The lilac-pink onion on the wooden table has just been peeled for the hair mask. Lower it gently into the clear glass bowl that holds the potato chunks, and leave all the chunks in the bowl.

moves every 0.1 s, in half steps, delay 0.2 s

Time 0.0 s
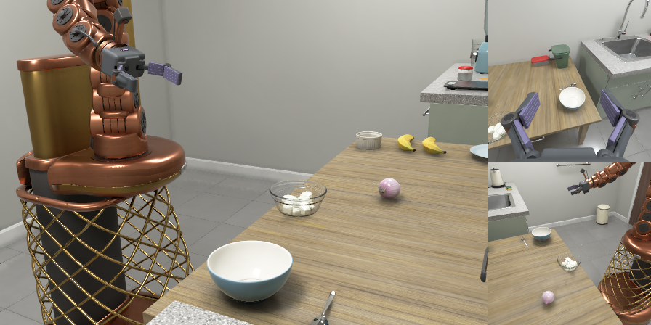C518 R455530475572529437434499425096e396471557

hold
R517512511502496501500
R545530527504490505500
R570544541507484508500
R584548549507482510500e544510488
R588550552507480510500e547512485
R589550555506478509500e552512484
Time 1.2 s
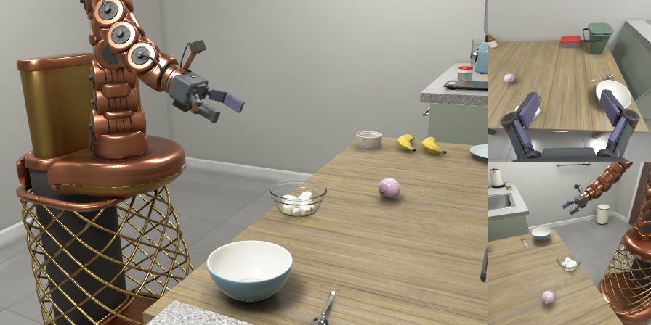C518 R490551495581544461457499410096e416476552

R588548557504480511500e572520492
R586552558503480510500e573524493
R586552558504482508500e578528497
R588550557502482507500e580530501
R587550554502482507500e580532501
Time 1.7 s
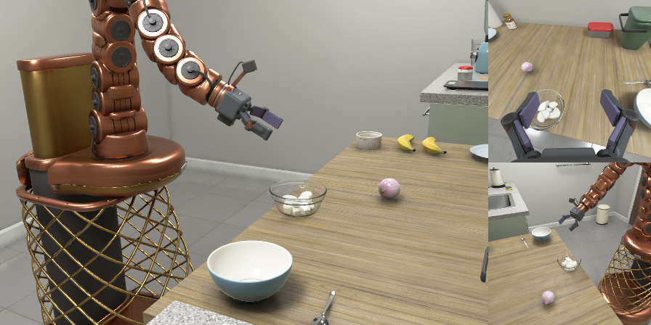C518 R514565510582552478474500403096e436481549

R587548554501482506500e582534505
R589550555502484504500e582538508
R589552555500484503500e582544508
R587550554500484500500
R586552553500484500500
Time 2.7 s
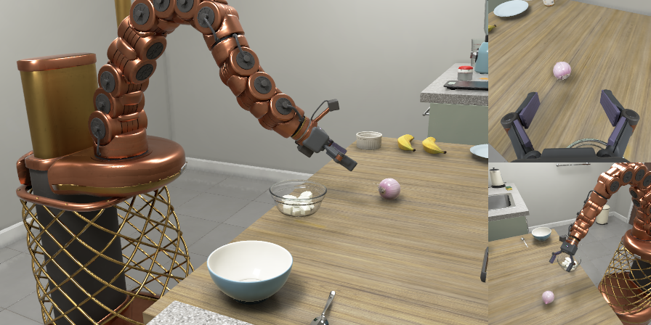C518 R560593538581559504504501400096e479504553

R536536512500496500500
R518512503
hold
hold
hold
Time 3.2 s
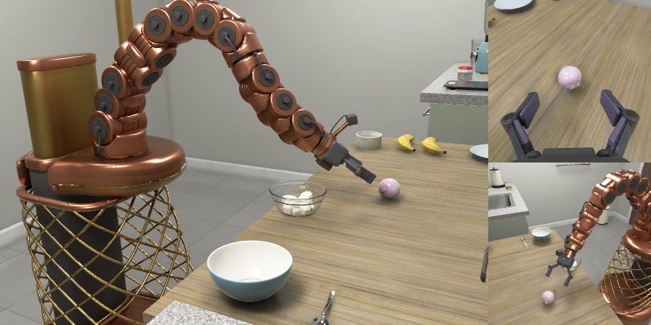C518 R571602543581558507509500400096e490514553

hold
hold
R500500497
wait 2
R502502501
R520514503
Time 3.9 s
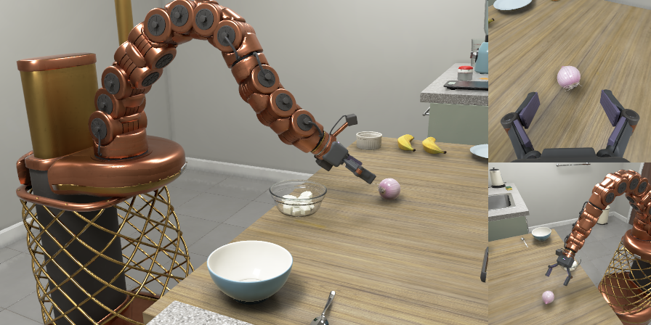C518 R571602542581558507508500400096e490515553

R539528505
R549536505
R549532505
R546532505
R539528505498500499483
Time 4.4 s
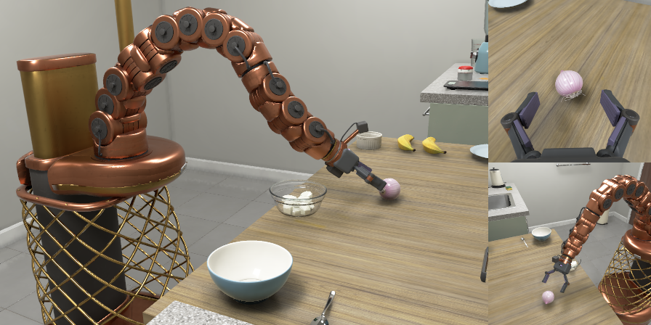C518 R579607543581558507509500400096e495520553

R535520504
R526518502
R514510501
hold
R502498501
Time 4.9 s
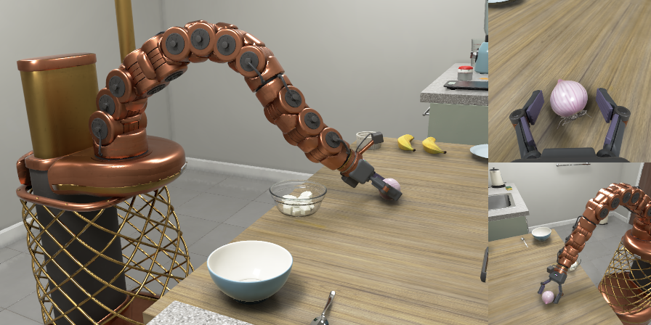C518 R588614544581558507509500400081e502530553

R502498501500500500474
hold
hold
hold
hold
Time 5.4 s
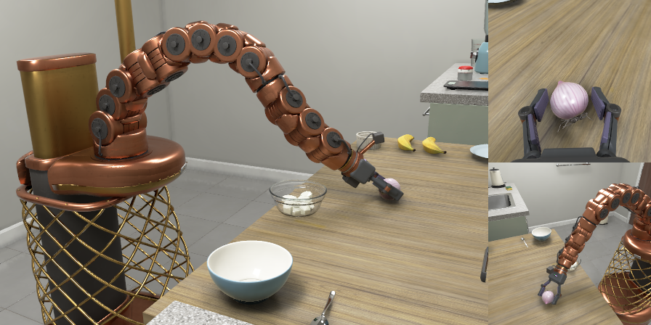C518 R588614544581558507509500400067e502530553

hold
R500496500
R500472500
R500442500
R500424497
R498428499
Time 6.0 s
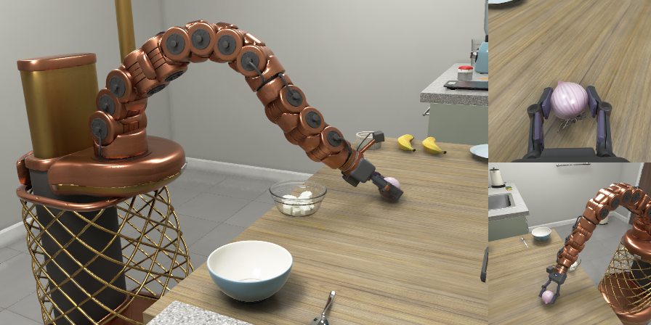C518 R588612544581558507509500400055e502528554

R498454499
R500482500
hold
R500500500
R496496499
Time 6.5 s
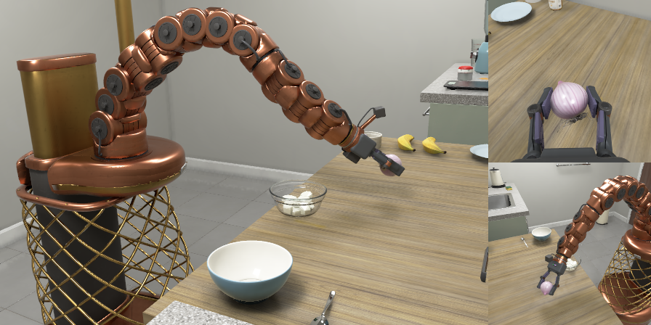C518 R588598544581558507509500400055e498518556

R470480493
R441462485500498503500
R414460477499498504500e441442482
R399468474500496507500e433442476
R391482475500494507500
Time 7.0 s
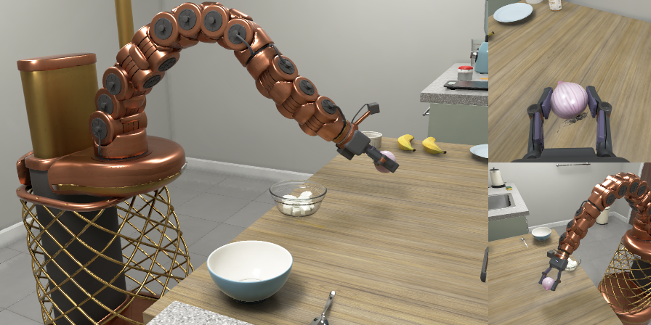C518 R582594543581559507509500400055e494513556

R392486470500494507500
R387500469500494507500
R389502471501492506500
R395514473502492504500e440488464
R407516474500492503500e446496459
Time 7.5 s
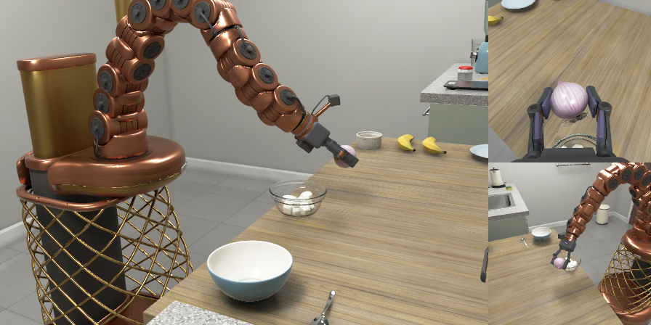C518 R554588535578562509512499401055e476500550

R419520478500492503500
R433522482
R462516491502496501500
hold
hold
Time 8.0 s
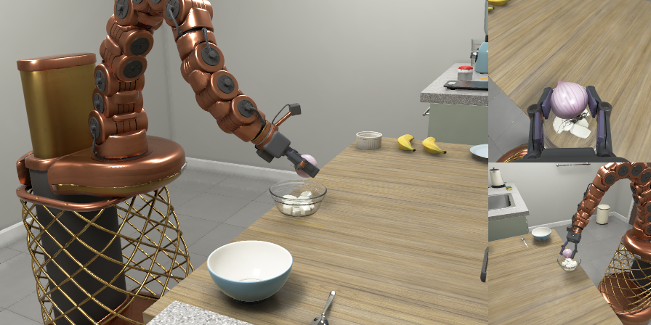C518 R531593529576564513518499402055e463499542

hold
R492520497
R486538495
R489546494502500501500
R494542498
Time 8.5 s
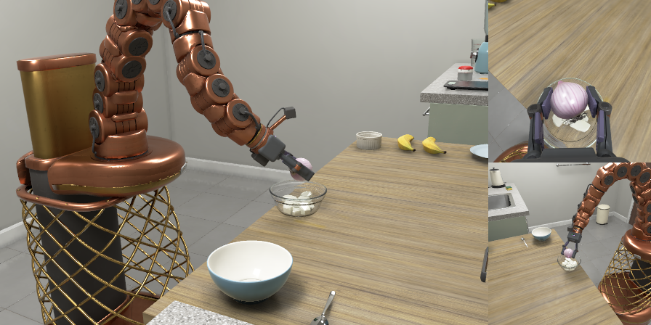C518 R528595529576564514519500402055e462501540

R498538499
R499530502
R500520500
R500512500
hold
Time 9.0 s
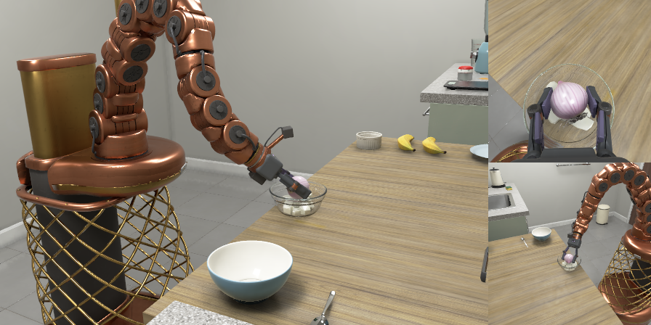C518 R527606528575564515519500402055e465509535

hold
hold
R500502500500500500517
hold
hold
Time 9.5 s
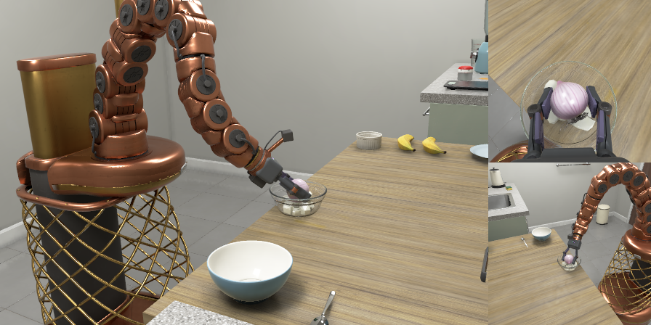C518 R527607528575564515519500402055e465510535

hold
hold
hold
R496488499e490488500
R488468499e479472504
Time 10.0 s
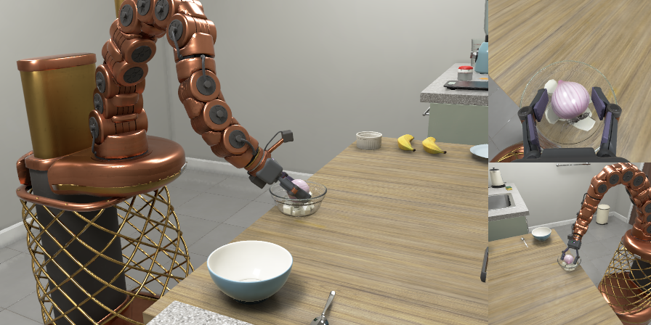C518 R527607528575564515519500402072e466511535

R478448496e469456514
R466436495e461446521
R456432492500500500524e457444523
R453432489e455444523
R453440489e459454521
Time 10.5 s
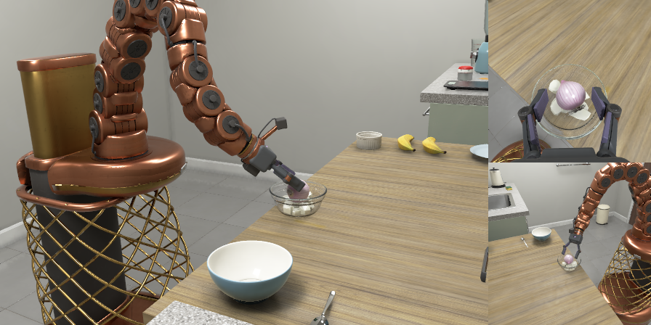C518 R522598528575564514519500402072e459502537

R453446489e461460521
R463464492e472474514
R484482495
hold
hold
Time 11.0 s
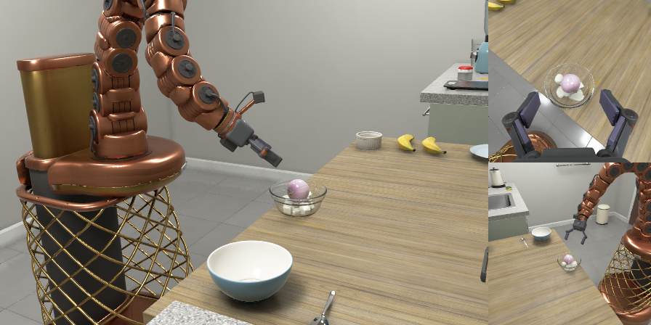C518 R510583525576564514518500402096e449490543

hold
hold
hold
hold
hold
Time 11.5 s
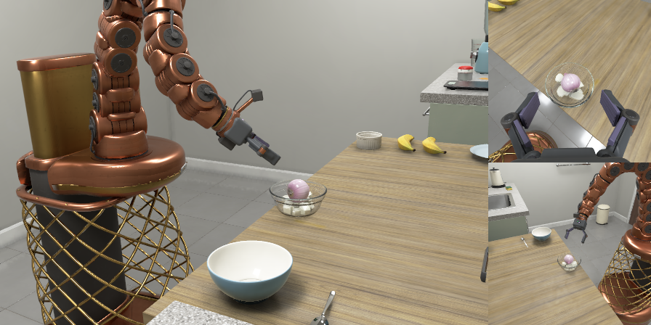C518 R510582525575564515519500402096e448490543

hold
hold
hold
hold
hold
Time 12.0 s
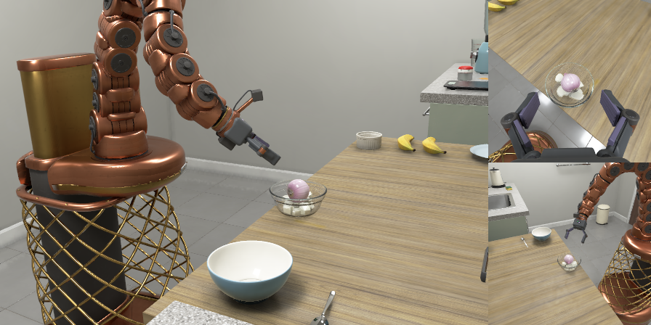C518 R510582525575564514519500402096e448490543

done
